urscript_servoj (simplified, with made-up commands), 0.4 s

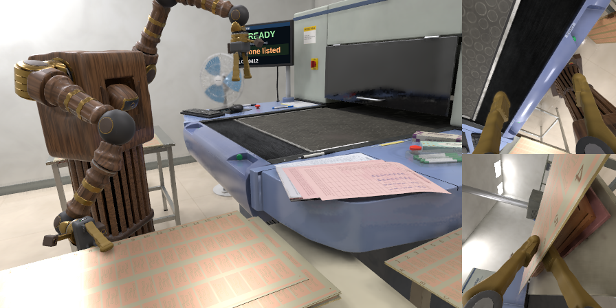R joints 73 1 -21 104 24 113 -59, 407 -425 62, 95 -31 0, 0 0 -100, 1. L joints 153 -1 -2 88 2 -64 -3, 497 244 399, 0 0 -100, -1 -100 0, 100. Torso joints 372. Camera 956 -892 474, -40 87 -29, 91 40 -6
right: servoj([1.2700, 0.0215, -0.3588, 1.8106, 0.4229, 1.9657, -1.0231])
right: rq_move(253)
left: servoj([2.6773, -0.0201, -0.0383, 1.5424, 0.0417, -1.1144, -0.0506])
left: rq_move(0)
set_torso([0.372])

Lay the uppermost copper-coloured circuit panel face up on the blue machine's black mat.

right: servoj([1.3394, -0.0296, -0.4280, 1.8960, 0.5422, 2.0500, -0.9140])
right: rq_move(255)
left: servoj([2.7408, 0.0764, 0.0553, 1.7032, 0.0027, -0.8294, -0.2581])
left: rq_move(17)
